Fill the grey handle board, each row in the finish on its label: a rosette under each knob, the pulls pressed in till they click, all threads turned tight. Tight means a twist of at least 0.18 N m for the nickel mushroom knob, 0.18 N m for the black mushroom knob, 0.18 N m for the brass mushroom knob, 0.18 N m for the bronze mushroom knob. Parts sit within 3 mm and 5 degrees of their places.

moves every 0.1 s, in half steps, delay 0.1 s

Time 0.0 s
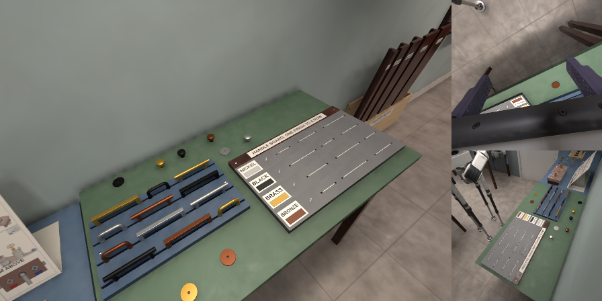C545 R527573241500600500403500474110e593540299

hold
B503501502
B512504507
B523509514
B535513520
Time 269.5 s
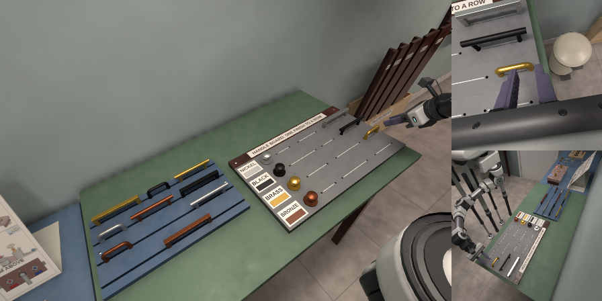C545 R634632403471578555585495552024e638601281

R487504502471498482500
R487504502469500481500
R486504501469500481500
R486504501469498481500
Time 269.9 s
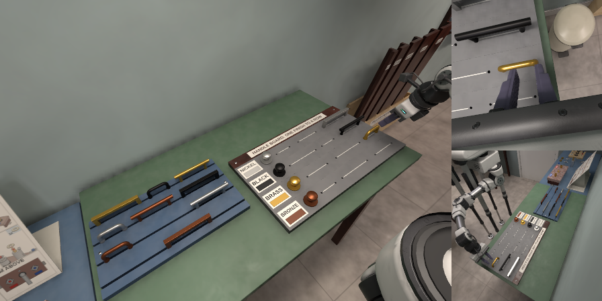C545 R632633404483592535584495553024e637590291

R487504502470498484500
R487502502472498485500
R486502501473500483500
R488502501473500483500
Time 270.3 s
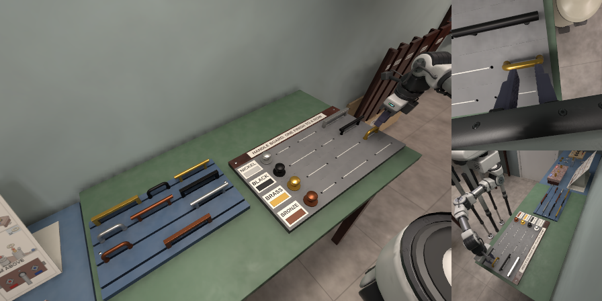C545 R629633404494599514583498555024e632581304

R491502500480498487500
R496506500486498493500
R498508499
R499508502
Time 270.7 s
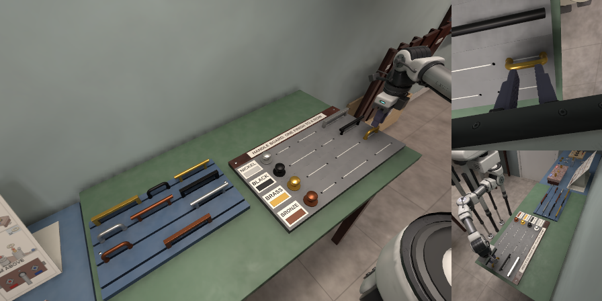C545 R627634404501600500583499556024e626577313

R500508500
R500506500
hold
hold
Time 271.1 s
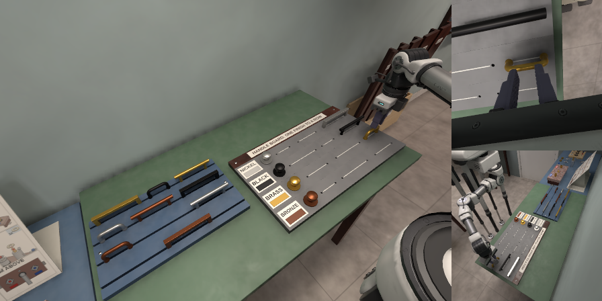C545 R627635404501600500583499556024e626578313

hold
R498508499500500500476
R497516501
R497518501
R500516500
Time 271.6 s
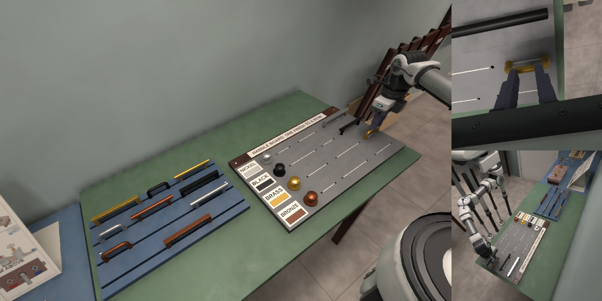C545 R627637404501600500583499556022e626579313

R500518500
R498520499
R498526499
R498532499
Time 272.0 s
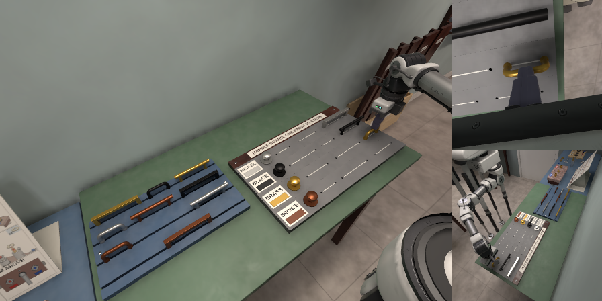C545 R627638404502600501583498556000e626580313

hold
R496532498497500501500
hold
hold
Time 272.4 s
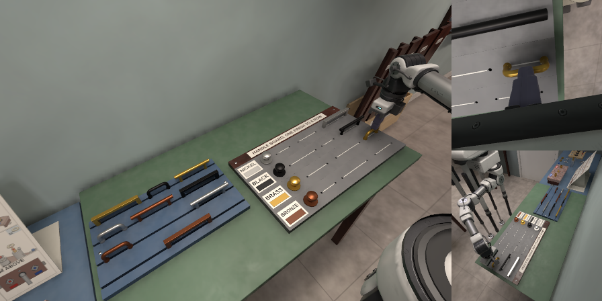C545 R627639404503600502583497556000e626580313

R496514498
R493496496496500503530
R473474488497496501500
R449456480500490500500
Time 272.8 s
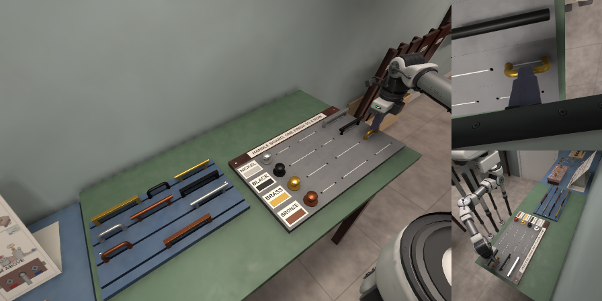C545 R626638404502600500583498556000e626580313

R427464471500484500500
R410484466499480502500
R400496463499478502500
R398498462500478500500
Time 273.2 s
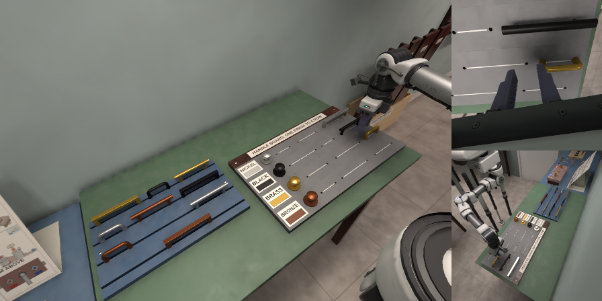C545 R609632398502600501575498566030e628576310

R400500463500478500500e500502500
R400502463499476502500e496508507
R400502463497476501500
R400500463497478501500
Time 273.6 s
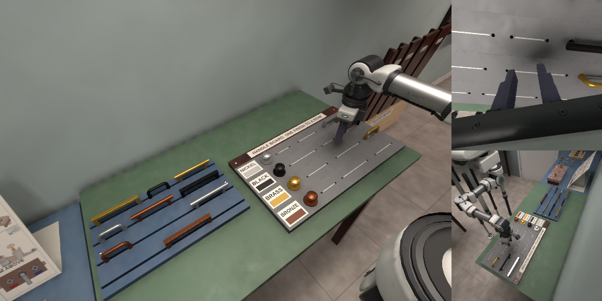C545 R587632390502600501562498578030e629576309

R401500461499478502500
R401500461500478500500
R402500464500478500500
R402500464499478502500
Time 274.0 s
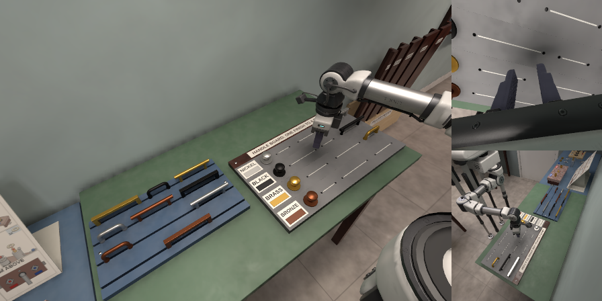C545 R565632382502600501548499588030e625575314

R402500464499478502500
R400500463500478500500
R400500463500476500500e458502546
R400500463500476500500e449506550
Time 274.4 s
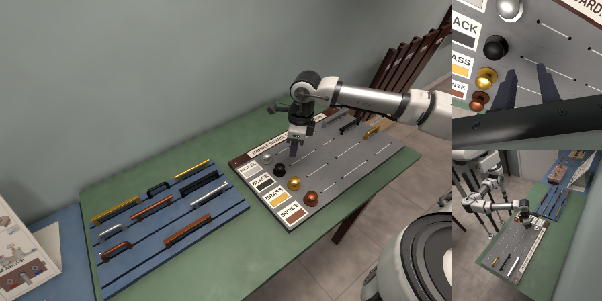C545 R543632375502600501533499594030e619574323

R402502464499478502500
R402502464499478502500
R402500464500478500500
R400500463500478500500
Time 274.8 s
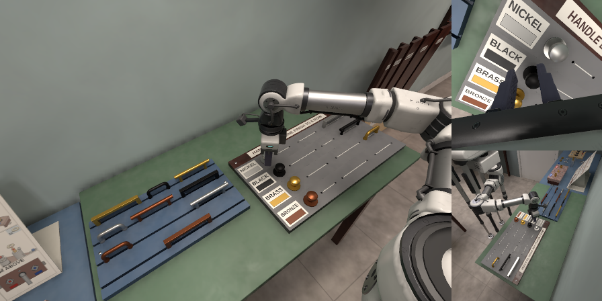C545 R521632367501600501516499599030e607575333

R400500463499478502500
R400500463499478502500
R400500463500478500500
R402500464500478500500
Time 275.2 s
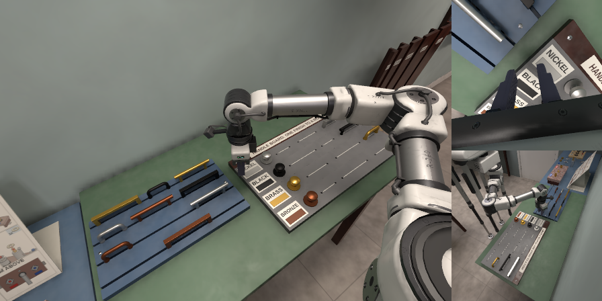C545 R499632359501600501499499600030e590574344

R402500464500478500500e410506529
R400500463499476502500
R400500463499476502500
R402500464500478500500
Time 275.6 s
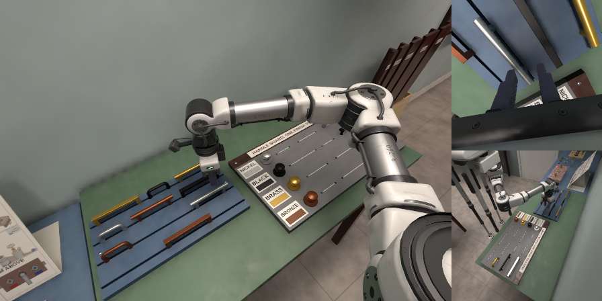C545 R477632352501600500482500598030e570574350

R400500463502478501500
R400502463501478503500
R400502463499478502500
R402502464500478500500
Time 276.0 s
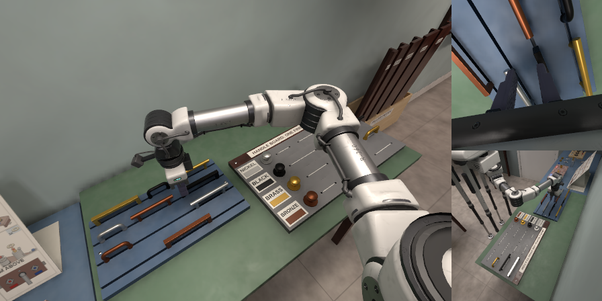C545 R455632344500600501466499594030e547574352

R406502464500478500500
R415504469499478502500
R441512478501482503500
R470516489502488501500
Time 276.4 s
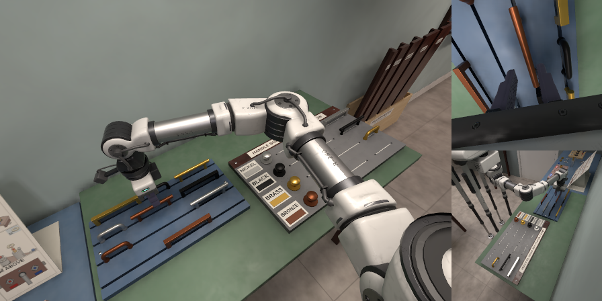C545 R435633337501600501451500587030e526575349

R488512496500494500500
hold
hold
hold
hold
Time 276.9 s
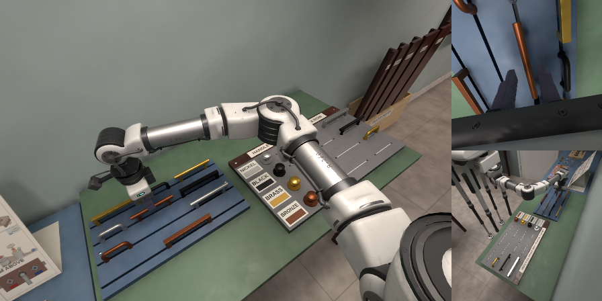C545 R433635336501600501447500585030e522576347

R499510502
R499522502502500501500
R499530502
R499530502
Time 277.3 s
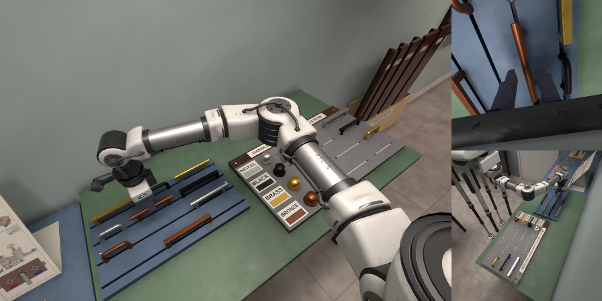C545 R433638336500600502447499585030e522577348

R499524502
R500516500
hold
hold
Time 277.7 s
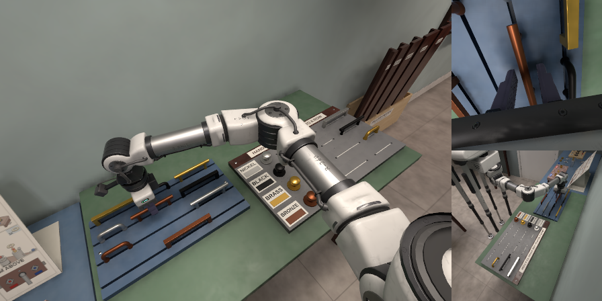C545 R433643337500600502447499585030e522579348

R498500499500500500470
hold
hold
hold
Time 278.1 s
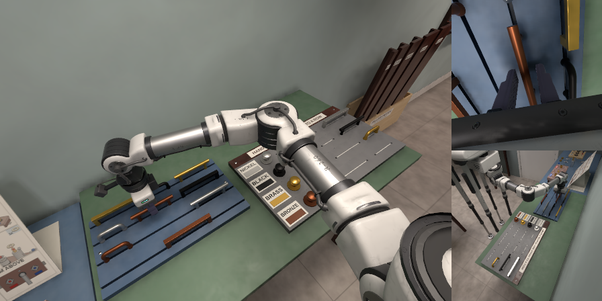C545 R432643336500600502447499585020e522579348

hold
hold
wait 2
R502486501
R504468502e502494501
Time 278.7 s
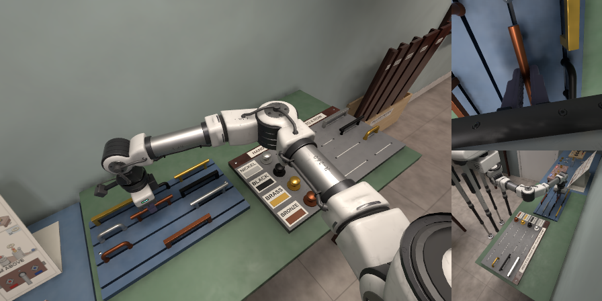C545 R432643336500600502447499585011e522579347

R512444502e510480503
R524430506
R553430515
R581444522
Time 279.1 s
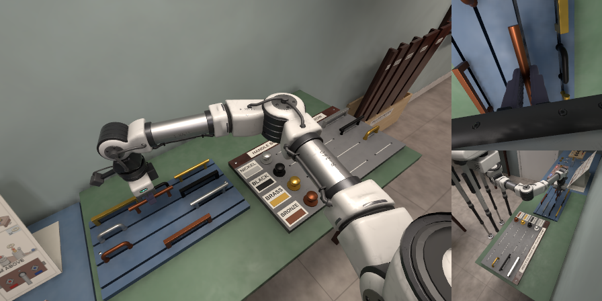C545 R436630337500600502447498585011e525575348

R599466527
R605484528
R607496529
R609500528500500500500
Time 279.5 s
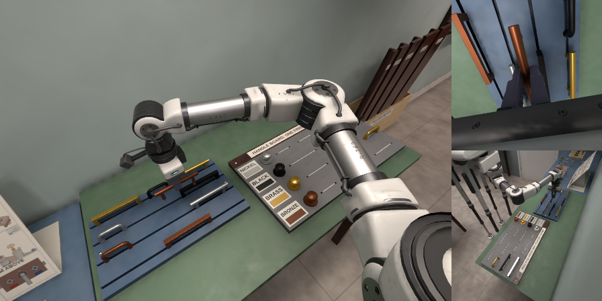C545 R458624343500600502447498585011e545571352

R609500528
R607500529
R607500529
R607500529501500498500
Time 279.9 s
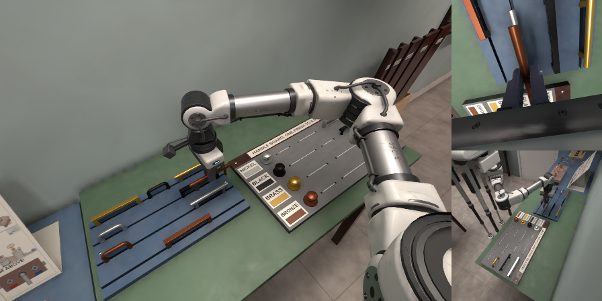C545 R481624349499600502447498585011e569571350

R607500529
R607500529e600512460
R607500529e597514454
R607500529e593512448
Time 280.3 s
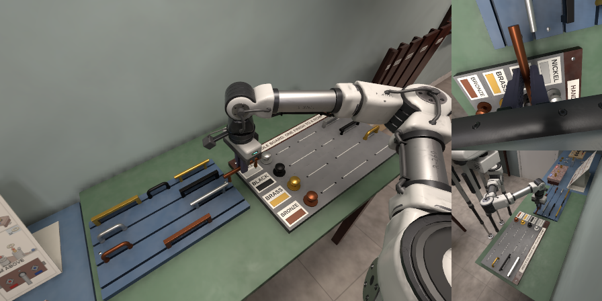C545 R505624355500600502447498585011e592573343

R608498527e586512444
R608498527e582508439
R607500529e574506437
R605500528e568512436
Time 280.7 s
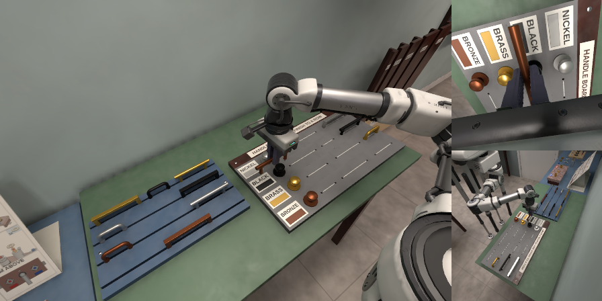C545 R529624360500600502447498585011e611575330

R605498528e561510435
R607500529
R607500529
R607500529
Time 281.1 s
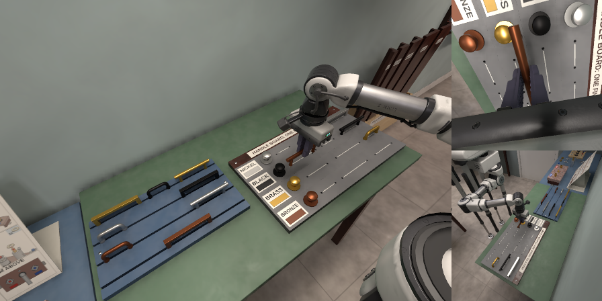C545 R552624366500600501447499585011e624578316

R607498529502500501500
R607498529
R605500528
R605500528
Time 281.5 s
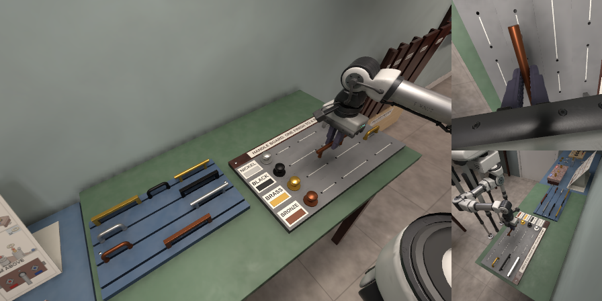C545 R576624372499600502447498585011e632579303

R606500531
R606498531
R607498529
R605500528
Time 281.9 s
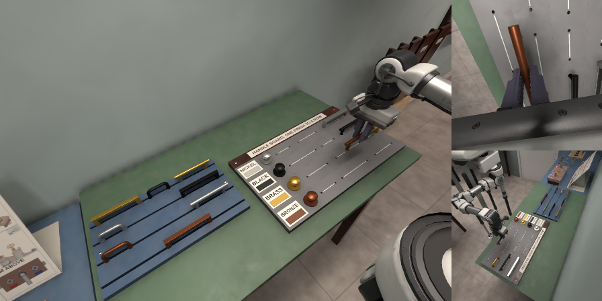C545 R599624378499600502447498585011e635580296

R605506528
R602516529
R588538526
R567556519
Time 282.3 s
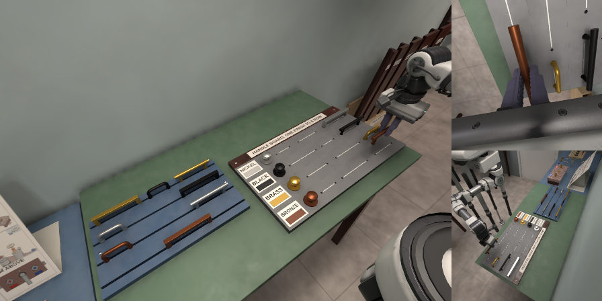C545 R622627384499600502447498585011e636580294

R537554511
R513542505
R501522503
R497508501502502501500
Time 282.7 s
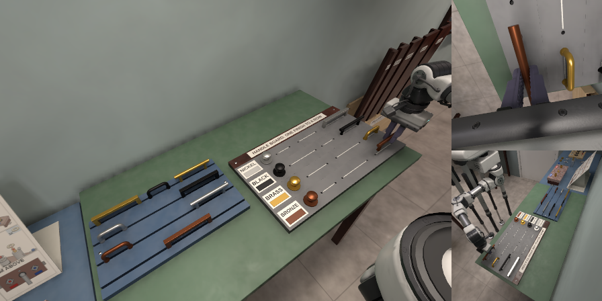C545 R629637386500600502447499585011e636585295

hold
R500498500500500500500
R500500500
R500504500
